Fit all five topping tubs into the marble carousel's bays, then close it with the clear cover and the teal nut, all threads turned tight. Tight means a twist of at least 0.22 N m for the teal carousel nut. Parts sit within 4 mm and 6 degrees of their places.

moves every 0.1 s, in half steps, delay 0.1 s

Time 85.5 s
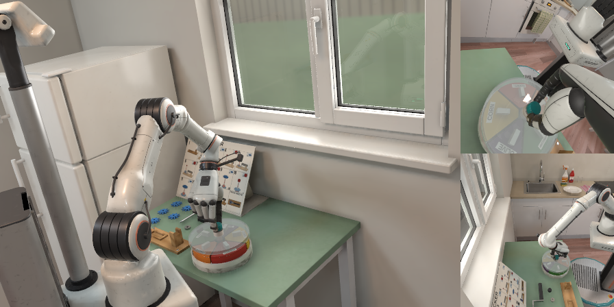C520 R457706617501600501468501405014t521544676i522592677m510564589r486560580l469559573e434586567

R502498499501598502500
R504496498501600502500
R504496498504598503500
R503496496504598503500
R501496497503598501500
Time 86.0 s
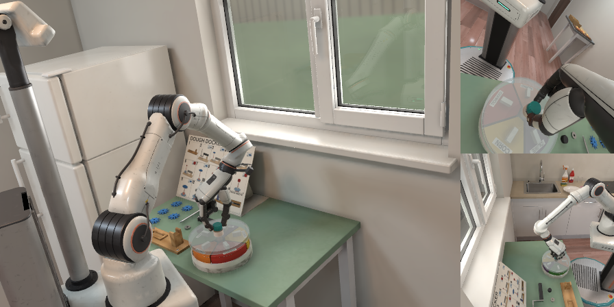C520 R458706617501600500405501470014t521544676i522593677m510564589r486560580l469559573e446584559

R501496497503598501500
R503496496503598501500
R503496496504598500500
R500496496504598498500
R500496496504596498500
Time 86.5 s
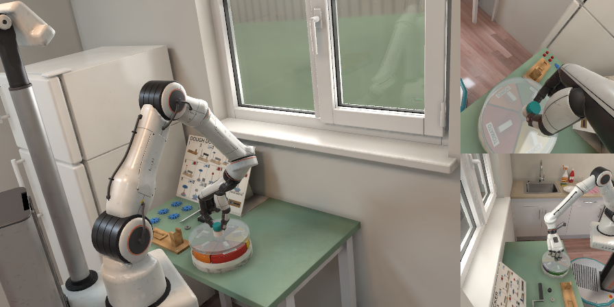C520 R458706616500600499420500560014t522544676i522592677m510564589r486560580l469559573e446570544

R501496497504594498500
R501496497502590499500
R501496497501580497500
R500496496501564497500
R500496496501548497500
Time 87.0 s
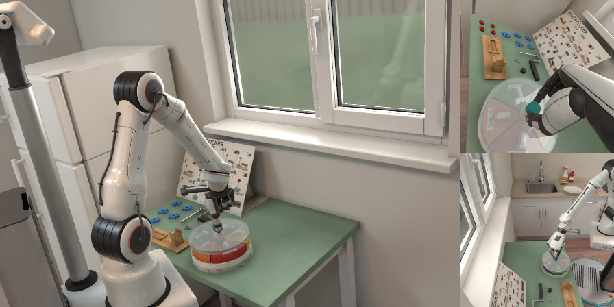C520 R458706616499600500492500600014t522543676i522592677m510564589r486560580l469559573e435560532

R501496497501534497500
R501496497501522497500
R501496497501510497500
hold
R501498497500500500500
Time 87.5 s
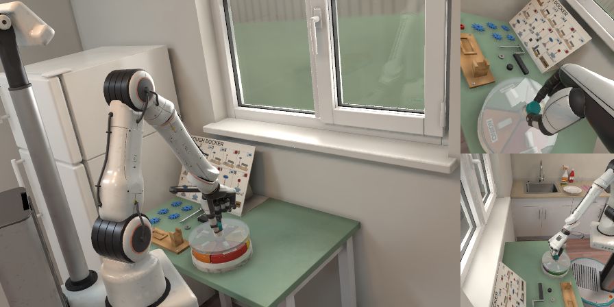C520 R458706616500600501516499599014t522544676i522592677m510564589r486560580l469559573e430558529

hold
hold
R500498500t501511497i501489497r500501499
R499498503500498500500t500504499i500496499
R499498503500494500500t500499500i500501500r500499500
R501498502500490500500t500499500i500502500r500499500
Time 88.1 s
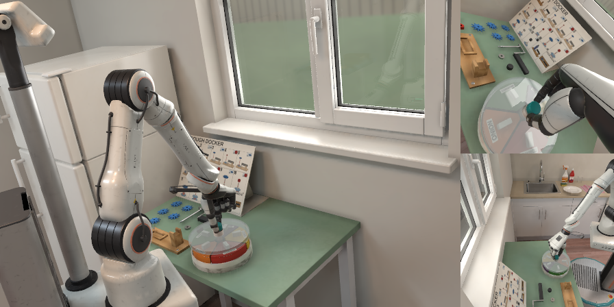C520 R457706616500600500516500599014t522543676i522592677m510564589r486561580l469559572e430558530

R501498502502478499500
R498498501502462499500
R498498501500446500500i500499500
R500498500501434502500i500498500
R501498497499420503500t498503499
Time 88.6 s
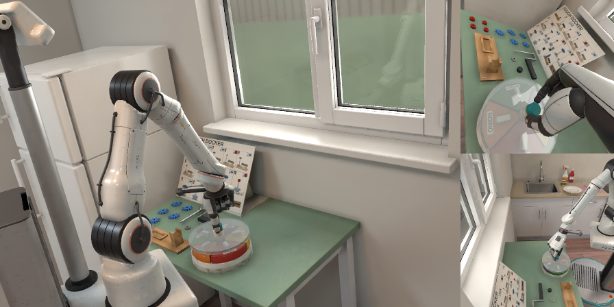C520 R457706617502600501487500599019t524539677i522594677m510564589r486560580l469559572e433559531

R501498497499408503500t498504499
R501500497499402503500t498505499
R501500497498400501500
R501500497498400501500t497506498
R499500498498402501500
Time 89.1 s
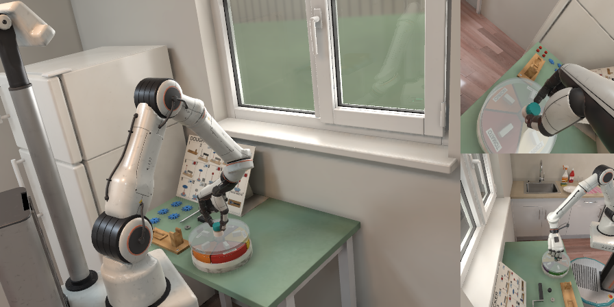C520 R457706617501600501416501555018t524540677i522592677m510564589r486560580l469559572e445569542

R499500498496402502500
R498500496496400502500t497505499
R498500496498400501500i501498500l499500500
R498498496497400499500
R498500496497400499500
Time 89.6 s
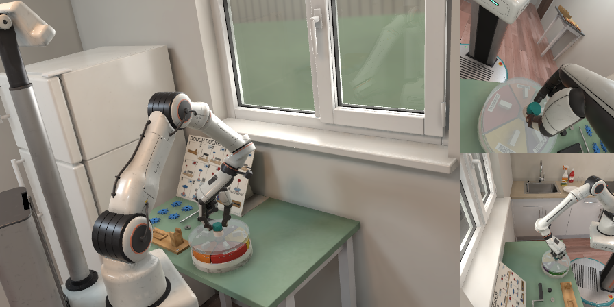C520 R457706616500600502407501464016t522541676i522593678m510564589r486560580l469559572e446582558

R496500497499398498500t499505499l501500500
R496498497499400498500i500497499
R496498497498404496500t500505499
R498498496498418496500
R497498495499436498500
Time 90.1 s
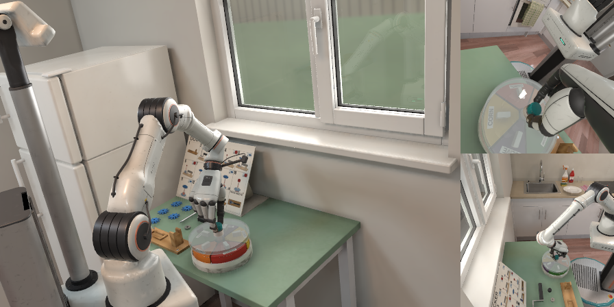C520 R458706617500600502474501403016t521541676i522593677m510564589r486560580l468559572e435586566

R497498495497464499500
hold
R497500495499498498500
Ri500497500
hold
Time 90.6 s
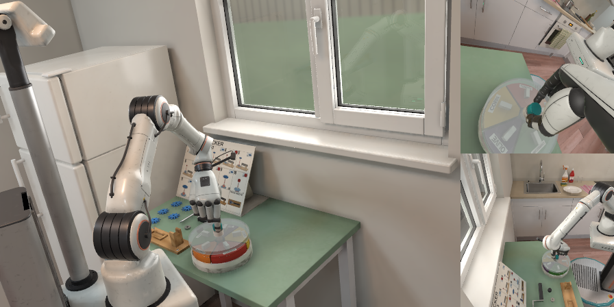C520 R457706617500600501504501400016t522541676i522592677m510564589r486560580l469559572e430584566

Rt499503499i500501500m499498517r500497514l502496512
Rt499505499i500498499m499498515r500498512l502497511
R497500495500502500500t500508498i501494498m499499507r499500505l501499505
R497500495500504500500t500510498i501493498m500500495r500500496l501501496
R497498495498506501500m500500495r500500496l501501496
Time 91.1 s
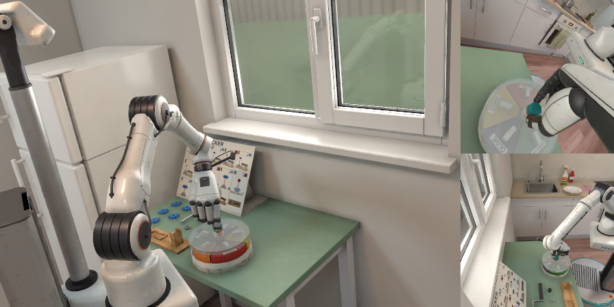C520 R457706617501600501503501400015t522541676i522592677m509562602r486558591l470556582e430584566

R497498495498508501500i500494499m500500496r500501496l501501497
R497500495500512500500m500500496r500501496l500501497
R497500495500526500500m500500496r500501496l500501497
R495500496498548501500m500500496r500501496l500501497
R495500496499574503500m500501496r499501497l500501497
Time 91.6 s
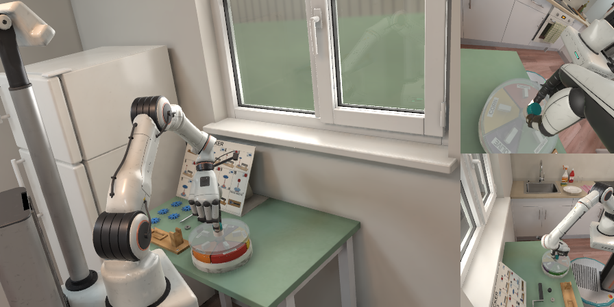C520 R457706616501600501490501400014t522541676i522591677m509562594r486558584l470558576e432585566

R496500497501594502500
R498500496501602502500m500502498r499502498l500501498
R496500497502602504500
R497500499502606504500
R497498499502606504500
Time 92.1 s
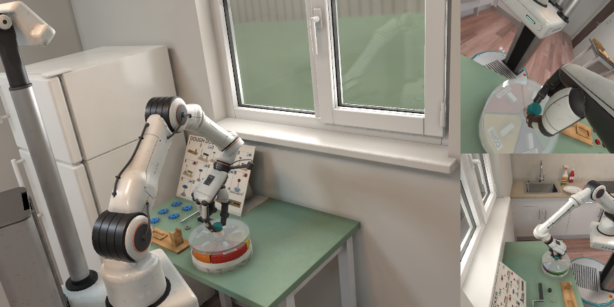C520 R457706616502600500418501443015t522541676i522591677m509564589r485560580l469559572e444585562

R497498499503602501500
R500498500503600501500
R500498500503602501500
R500498500504600500500
R500498500504584500500
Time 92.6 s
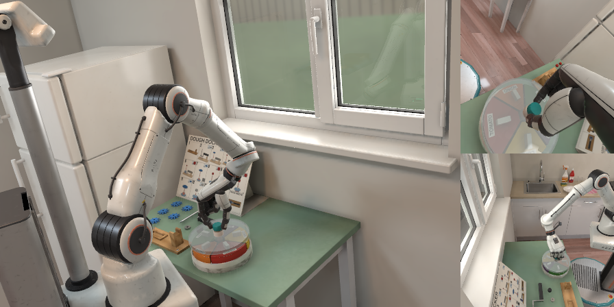C520 R457706616500600498408501539015t522541676i522591677m509564589r485561580l469560572e446572546

R502498499504566498500
R502498499504536498500
hold
hold
R501498497500500500500
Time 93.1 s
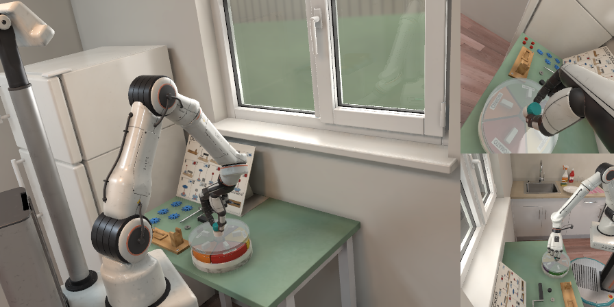C520 R457706616500600500439500579015t522541676i522591677m509564589r485561580l469559572e442565538

hold
hold
hold
R500498500502496499500t500507498i501494498
R503500501502492499500t500503499i500498499
R503500501502482499500t500499500i500501500
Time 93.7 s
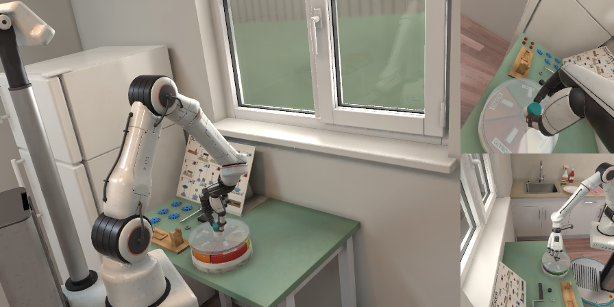C520 R457706616500600500439500579015t522542676i522592677m509564589r485561580l469560572e442565537

R500498500500470500500i500501500
R500498500500442500500t499499500i500501500
R499500498500416500500r501500500l499500500
R499500498500404500500i500500501
R500500496500404500500i500499500
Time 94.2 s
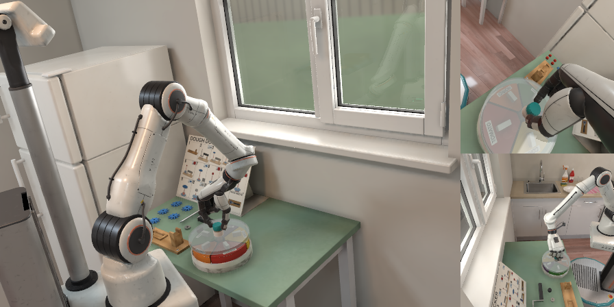C520 R457706617500600501408500539019t523539676i522594677m509564589r486561580l468559572e446571544

R500500496497402499500
R500500496497404499500t499501500r499500500l501500500
R500500496497404499500
R502500495497404499500t499502500
R500500496497406499500
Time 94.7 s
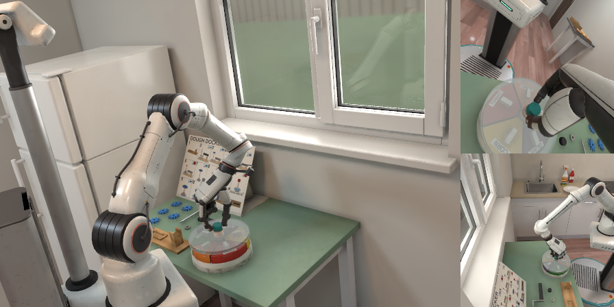C520 R457706616500600502413501451018t522539676i522593677m509564589r486560580l468559572e446583559

R500500496496406497500
R500498496498404496500
R501498497499406498500t499502499
R501496497498420496500
R500496496498436496500
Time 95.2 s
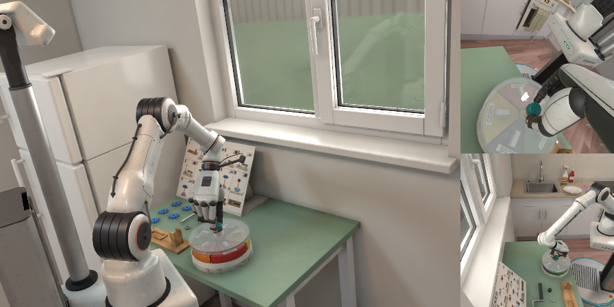C520 R457706616499600501481501402018t522540676i522593677m509564589r486560580l468559572e435586566

R500496496498464496500
hold
Rt499503499
hold
R501498497t498500500i499501501m500498516r501497514l501496513
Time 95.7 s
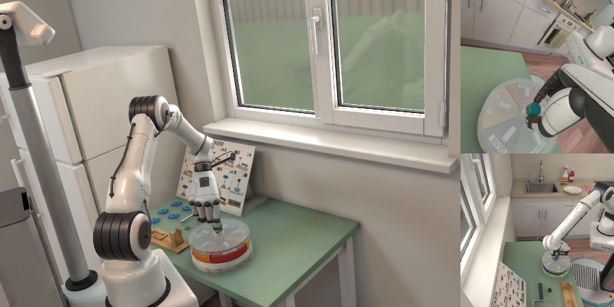C520 R457706616500600501503501400018t522539676i522593677m509564589r486560580l468559572e430584566

R501498497500500500500t499499501i499498501
R501498497500502500500
R501498497500504500500i500494500r499500503l501500502
R501498497500506500500i501494500
R499498498500508500500t500502500i500498500
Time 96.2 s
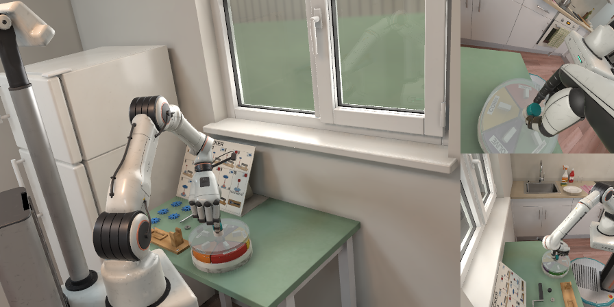C520 R457706616500600500500500400018t521538677i521591679m509562605r486557594l469555585e431584566

R499498498500512500500t501507499i501496499m500500499r500500499
R499498498500528500500t501510497i501492497m500500496r500500496l501501497
R499498498500548500500t501512497i501489496m500499495l501501496
R501500497503574501500i501490497m500500495r500500496
R499498498503594501500t502511498m500500495r500500496l501501496
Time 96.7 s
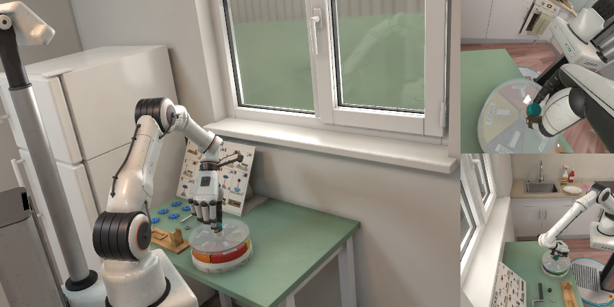C520 R457706616501600500471500404015t521540676i522589678m509562601r486557590l470556581e434586567

R500496500501604502500i501490498m500500496r500500496
R500498500501606502500m500500496r500501496l500501497
R502498499502606504500m500500496r500501496l500501497
R502498499504608503500
R502498499503606501500i502489497m500500496r500501496l500501497
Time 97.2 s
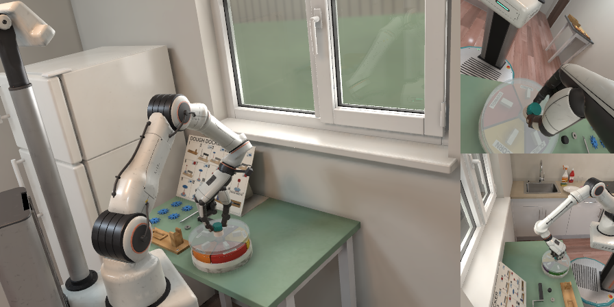C520 R457706616501600499404501472014t521541676i521590679m510562594r486558584l470558576e446583559

R502496499503606501500m500500496l500501497
R502496499503606501500
R502496499504606498500m500502498r499502498l500501498
R502496499504606498500
R503496496504602498500
